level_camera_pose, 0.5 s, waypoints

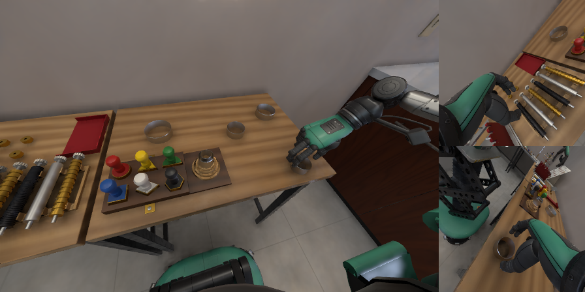R 278 350 248, 0 100 0, -96 0 -27, 68, tips 15 5 125, 24 88 125, 6 89 125, -10 41 66, -21 40 59. L -544 193 106, 0 100 0, -9 0 -100, 42, tips 15 -18 124, 24 -76 125, 7 -75 125, -10 -41 66, -22 -39 59. Base. Camera 396, 4 77 63, 100 -6 0
R570587312500600500404500473068t500500500i500500500m500500500r500500500l500500500 L364548277500600500491500400042t500500500i500500500m500500500r500500500l500500500 B500500500

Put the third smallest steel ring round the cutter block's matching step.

R570592312500600500404500473036t501513500i500490500m500489500r500500499l499500500 Lt500499500
